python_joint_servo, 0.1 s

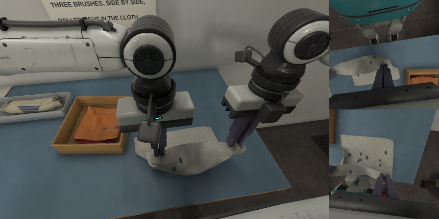R joints 93 64 -83 134 104 -96 73, 298 -228 169, -9 4 -100, -4 -100 -3, 10. L joints 98 9 -88 109 103 -89 -82, 306 -27 170, -7 0 -100, 4 100 0, 2. Torso joints 375. Base. Head -10 50. Camera 146 -13 519, 63 -11 -77, -18 -98 0
right.servo_j([1.630, 1.121, -1.445, 2.338, 1.814, -1.676, 1.278])
right.gripper.move(0.010)
left.servo_j([1.717, 0.163, -1.543, 1.902, 1.795, -1.559, -1.435])
left.gripper.move(0.002)
torso.move(0.375)
base.move(0.000, 0.000, 0.000)
head.move(-0.177, 0.871)

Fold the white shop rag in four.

right.servo_j([1.637, 1.120, -1.474, 2.345, 1.824, -1.665, 1.285])
right.gripper.move(0.008)
left.servo_j([1.707, 0.158, -1.550, 1.910, 1.802, -1.556, -1.429])
left.gripper.move(0.004)
torso.move(0.376)
head.move(-0.179, 0.871)
